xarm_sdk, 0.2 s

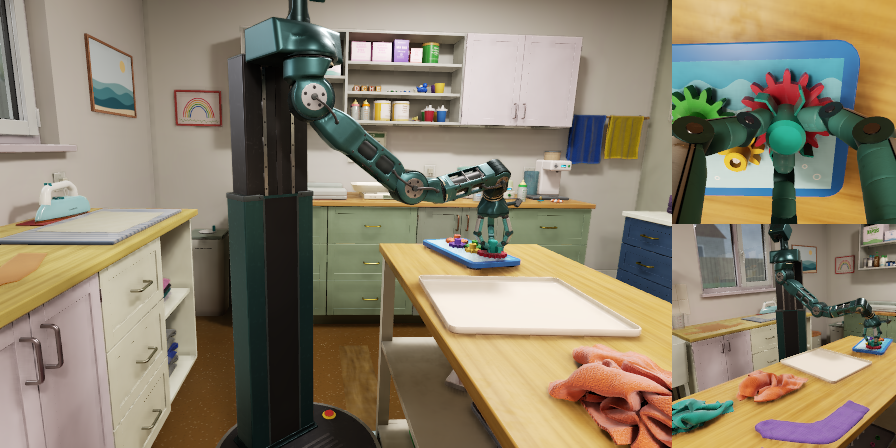R 283 540 63, 2 12 -99, 56 -82 -9, 22, tips 0 -18 151, 18 10 151, -17 10 150. Base. Camera 899 -632 351, -75 64 -19, 65 76 2
arm.set_servo_cartesian([282.9, 540.3, 63.3, -174.6, -4.9, 33.8])
arm.set_gripper_position(128)
arm.move_thumb(0.0, -18.3, 150.6)
arm.move_index(18.2, 10.5, 150.5)
arm.move_middle(-16.5, 9.5, 150.2)
base.move(0.0, 0.0, 0.0)

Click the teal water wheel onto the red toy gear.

arm.set_servo_cartesian([277.8, 529.8, 44.2, -176.5, -2.1, 33.9])
arm.set_gripper_position(43)
arm.move_thumb(0.0, 10.7, 133.2)
arm.move_index(-18.9, -9.5, 123.2)
arm.move_middle(18.0, -10.2, 123.5)
base.move(0.1, 0.1, 0.0)
